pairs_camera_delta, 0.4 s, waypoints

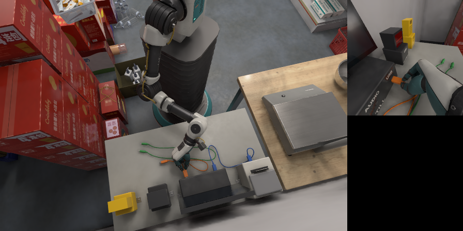R 49 250 916, 21 84 50, -96 28 -8, 0, tips 13 40 124, 16 55 127, 6 44 64, -10 42 57, -22 41 52. Base. Camera 1844, -3 -37 -93

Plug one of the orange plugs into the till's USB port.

position x=+6 y=+8 z=-6 rotation rx=-0.5 ry=+0.0 rz=-0.6 thumb thumb_x=+5 thumb_y=+30 thumb_z=-15 index index_x=+7 index_y=-35 index_z=-18 middle middle_x=+0 middle_y=+1 middle_z=-1 ring ring_x=-1 ring_y=+1 ring_z=-1 little little_x=+0 little_y=+0 little_z=+0 | base forward=+0 left=+0 turn_left=+0.0
